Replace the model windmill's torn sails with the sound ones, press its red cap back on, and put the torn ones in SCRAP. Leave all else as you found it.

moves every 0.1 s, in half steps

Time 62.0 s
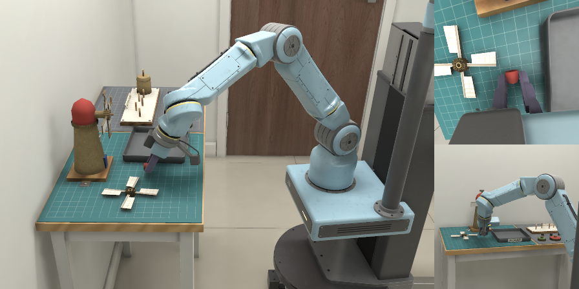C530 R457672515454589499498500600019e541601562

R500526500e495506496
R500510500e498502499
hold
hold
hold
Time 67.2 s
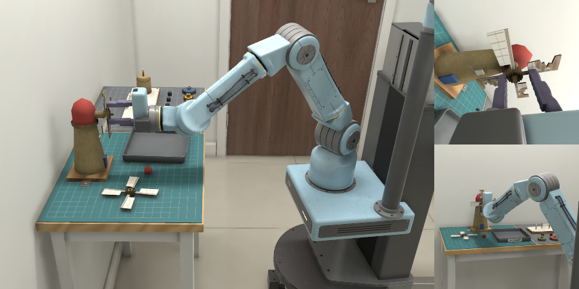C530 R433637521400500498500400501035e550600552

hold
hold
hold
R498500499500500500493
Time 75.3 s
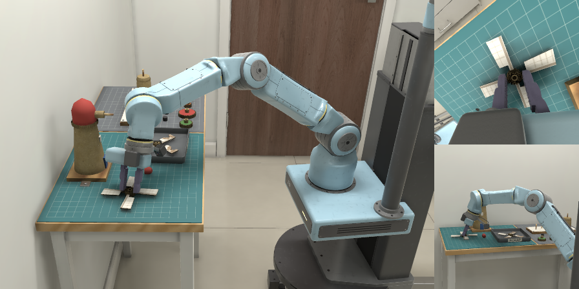C530 R451673493488593464405500531025e521621561

R500502500500500500494
hold
hold
hold
R500492500
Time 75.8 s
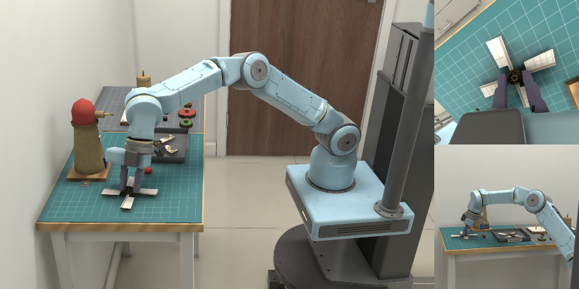C530 R451673493488593464405500531024e521621561

R500482500501500503500
R501470504502498511500
R500464511503496520500
R500464519505494534500
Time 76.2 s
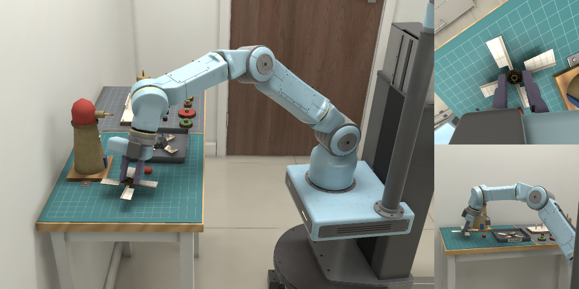C530 R451666494478592466405488529024e525616562

R500470523506492544500
R500472525506492551500
R499472527507490553500
R502474526509490552500
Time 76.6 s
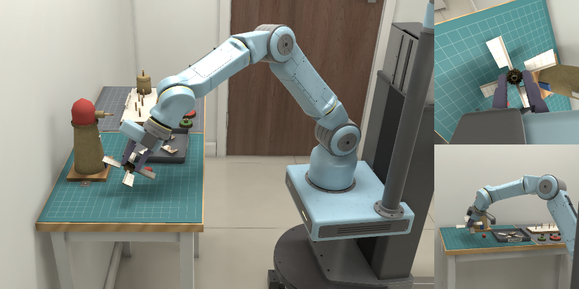C530 R451661499451581468413456523024e537603567

R502474524508492549500
R502478518505492540500
R500484513503494529500e537480490
R500488511504496525500e533486484
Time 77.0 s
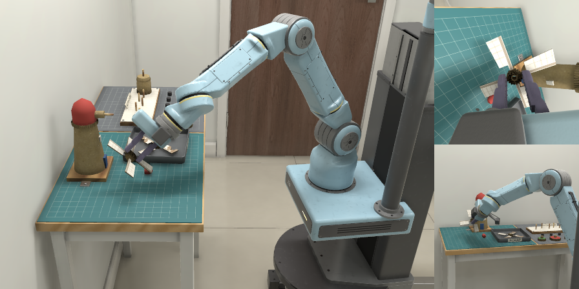C530 R451656504429563468431429515024e549596565

R500488511505496523500
R501490509503498520500
R497492509501498515500
R499488508502498513500
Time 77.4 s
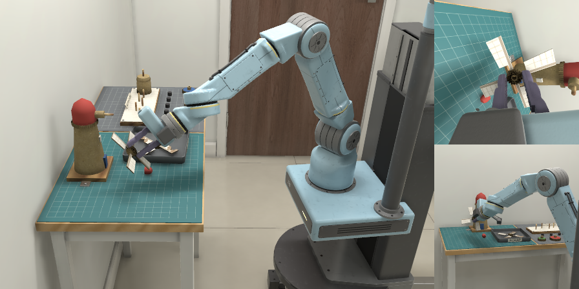C530 R451654506422553468440421512024e557594557

R496494511502498511500
R497496508502498511500
R498488512502500513500e540516434
R499484508502498513500
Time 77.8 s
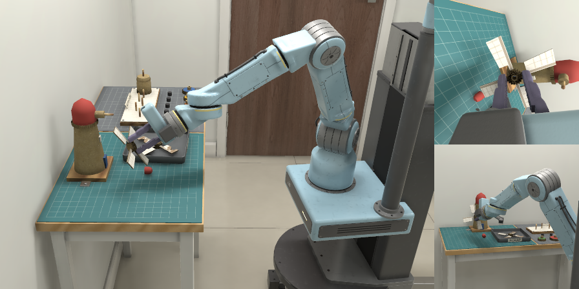C530 R451652508417546467449415510024e565596545

R499486510502498513500
R492484516502498520500
R490474522505496529500
R485464531506494538500
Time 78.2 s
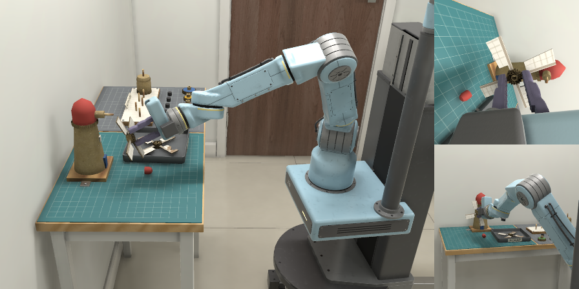C530 R450647512412531465464407506024e571601534

R482458540506494544500
R479454541507492547500
R477460536506494542500
R473474529502496530500
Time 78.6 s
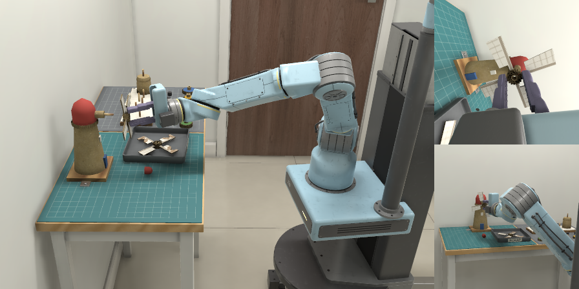C530 R446639519408507462492400501024e569609524

R476488515502498518500
R480496508
R489500500500500500500
hold
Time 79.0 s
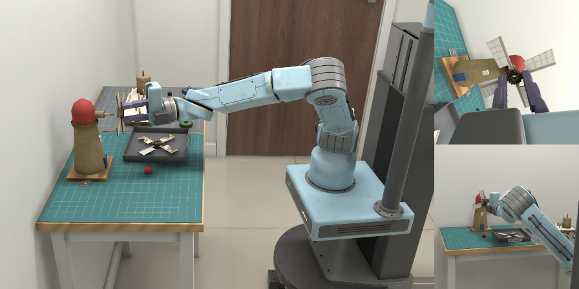C530 R442637521408500461500400500024e565612523

hold
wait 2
R498502499
R494504498
R492506497
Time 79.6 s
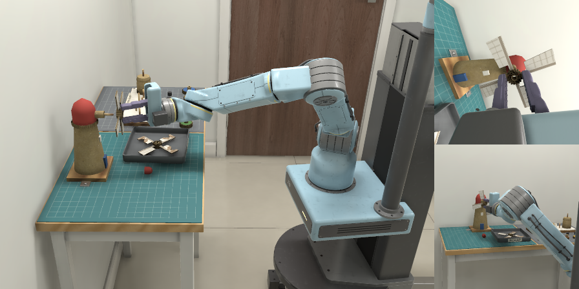C530 R441638521408500461500400500024e564612523

R492506499
R489502500
R487502500
R489502500
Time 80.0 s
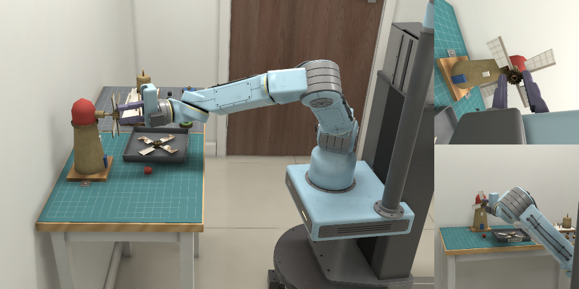C530 R439638521408500461500400500024e562614523

R490500499
R487500500
R487500500
R489500500
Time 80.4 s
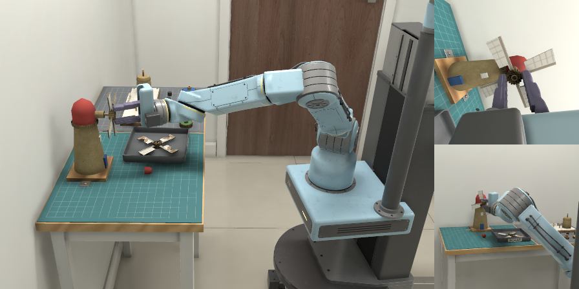C530 R437638521408500461500400500024e560615523

R489500500
R489500500
R487500500
R487500500
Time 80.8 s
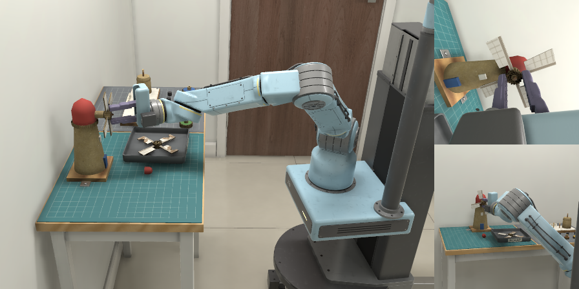C530 R434638521408500461500400500024e558615523

R489500500
R494500500
R500500500
hold
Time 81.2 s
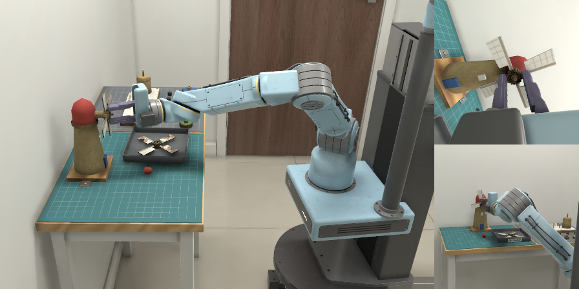C530 R434638521408500461500400500024e557616524

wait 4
R500502500500500500510
hold
hold
hold
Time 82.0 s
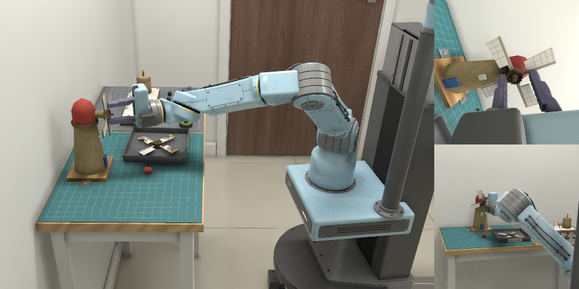C530 R434638521408500461500400500034e557616523

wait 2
R500502500
R502504501
R511504504
R523504508498500499500
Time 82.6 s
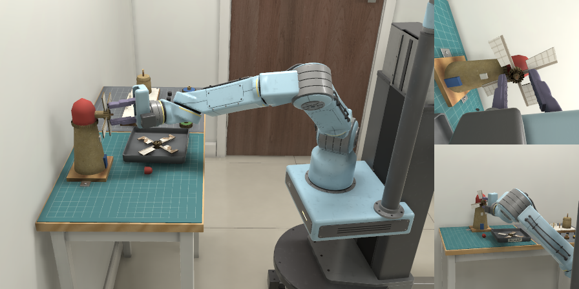C530 R435639521408500461500400500034e558615523

R532506511492506493500
R536510513484514486500
R532516505476522477500
R523522500470530470500
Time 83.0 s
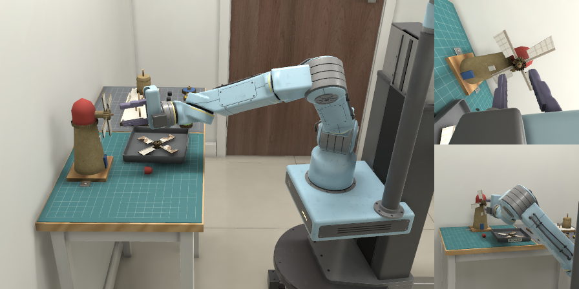C530 R442641523405506470490401512034e566611524

R518526496469532468500
R517526495467532467500
R517524495467532467500
R517526493469532468500
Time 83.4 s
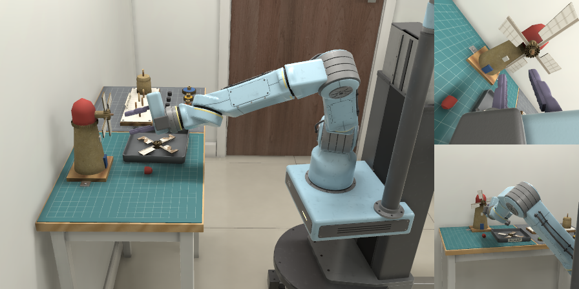C530 R446647522404525489473413541034e572608525

R518526496467532467500
R521528495466532469494
R521526495466532469500
R520528490467532467500
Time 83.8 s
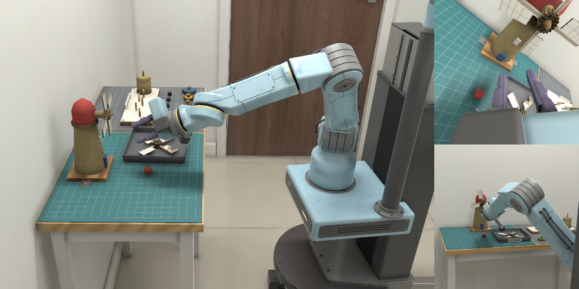C530 R450653520411546502468435568028e573605528

R519526494467532467500
R522528493467532467500
R522528491465532467500
R522526491467532467500
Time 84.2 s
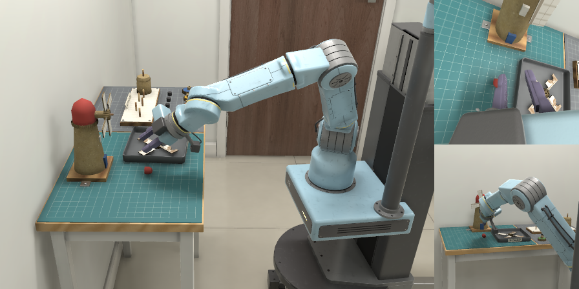C530 R455659519427568507474463589028e570604531

R522526491467532467500
R523526489467530467500
R518526491470528470500
R513524492475524474500
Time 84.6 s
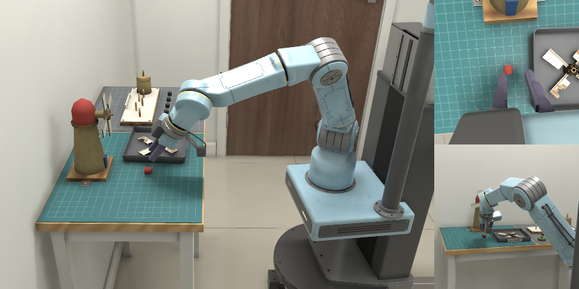C530 R460665516447585503491491599028e564604533

R506520494483516483500
R503514497490508492500
R500508500497502497500
hold
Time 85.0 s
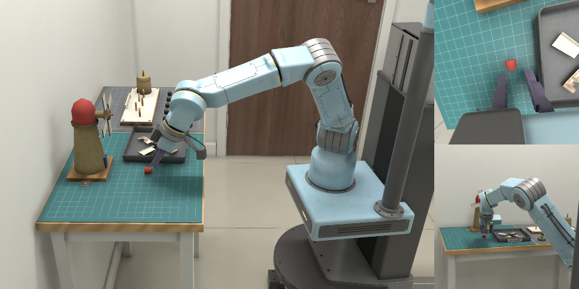C530 R461668516454589499498500600028e562605534

hold
hold
hold
R497504497
R493510495500502500500
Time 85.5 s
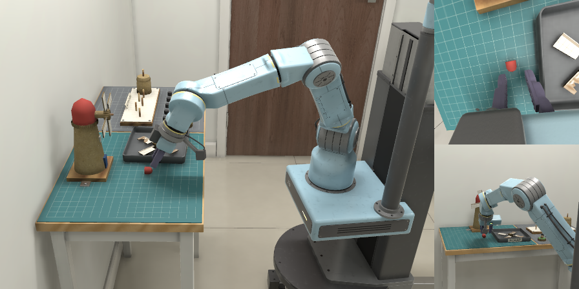C530 R460668515454589499498500600028e561605534

R487520495
R484526498
R485526501
R490520503
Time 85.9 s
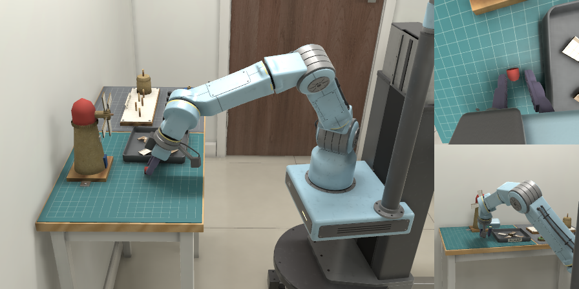C530 R457674515454589499499500600028e558608532

R494512504
hold
R499502502
R500500500500500500487
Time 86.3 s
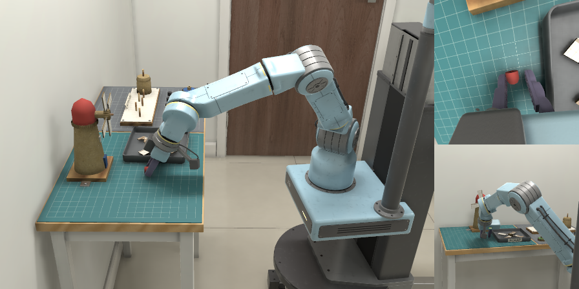C530 R456675515454589499499500600028e557608532

hold
R500500500
hold
R500500500500500500493
